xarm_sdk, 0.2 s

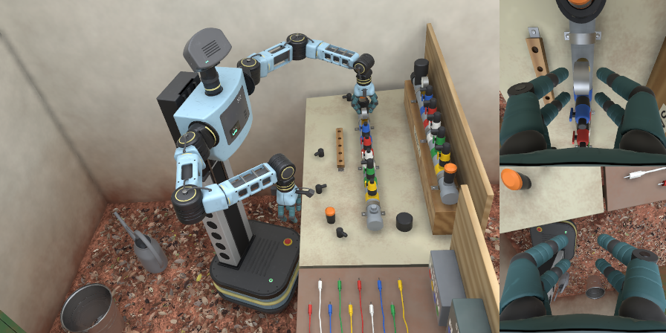R 406 -251 216, 0 0 -100, 12 -99 0, 35, tips 18 -25 131, 19 26 131, -19 25 131, -19 -25 131. L 487 435 156, -1 -1 -100, 96 28 -1, 33, tips 19 24 131, 19 -25 131, -19 -25 131, -19 25 131. Base. Camera 902 -1130 1380, -42 61 -67, 89 40 -20
right.set_servo_cartesian([406.3, -251.5, 215.7, -180.0, 0.2, 6.8])
right.set_gripper_position(263)
right.move_thumb(18.2, -25.3, 130.9)
right.move_index(18.6, 25.5, 130.9)
right.move_middle(-18.6, 25.4, 130.9)
right.move_ring(-18.6, -25.3, 131.0)
left.set_servo_cartesian([486.7, 435.3, 156.1, -179.3, 0.1, 106.4])
left.set_gripper_position(252)
left.move_thumb(19.1, 24.3, 130.6)
left.move_index(18.6, -25.0, 130.7)
left.move_middle(-18.6, -25.0, 131.0)
left.move_ring(-18.6, 24.7, 130.6)
base.move(0.0, 0.0, 0.0)

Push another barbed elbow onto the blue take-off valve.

right.set_servo_cartesian([406.1, -251.6, 215.8, -180.0, 0.1, 6.8])
right.move_thumb(18.3, -25.6, 130.9)
right.move_index(18.6, 25.9, 130.9)
right.move_middle(-18.6, 25.0, 130.9)
right.move_ring(-18.6, -25.1, 131.0)
left.set_servo_cartesian([474.9, 453.7, 209.4, -179.2, 0.2, 98.9])
left.set_gripper_position(254)
left.move_thumb(19.1, 24.6, 130.7)
left.move_index(18.6, -25.0, 130.6)
left.move_middle(-18.6, -25.6, 131.0)
left.move_ring(-18.6, 25.5, 130.6)
